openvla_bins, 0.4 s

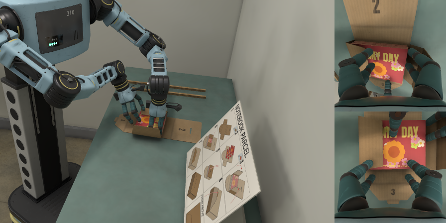R -130 12 1374, 38 81 44, -13 52 -84, 71, tips 19 -43 131, 19 44 131, -19 43 131, -19 -44 131. L -40 50 1324, -5 68 73, -15 72 -68, 71, tips 19 44 131, 19 -43 131, -19 -44 131, -19 44 131. Base. Camera 801, 9 -84 -54

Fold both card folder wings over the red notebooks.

128 128 128 128 128 128 164 128 127 128 128 128 128 128 128 128 128 128 128 130 116 123 113 126 129 163 128 128 128 128 128 128 128 128 128 128 128 128 128 128 128
